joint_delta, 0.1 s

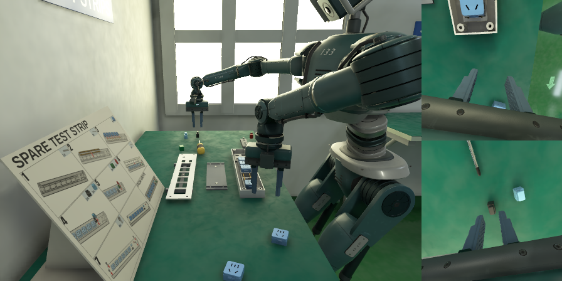R joints 87 57 -103 63 -84 76 -86, 525 -467 65, 0 1 -100, 100 4 0, 26. L joints 100 63 -121 134 -103 71 -33, 311 235 65, 0 0 -100, -96 27 0, 50. Torso joints 386. Base. Camera 453 887 402, 0 -96 -30, -100 0 0

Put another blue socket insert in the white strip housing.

R500500500500499500500500 L519639483494497517326500 B500500500
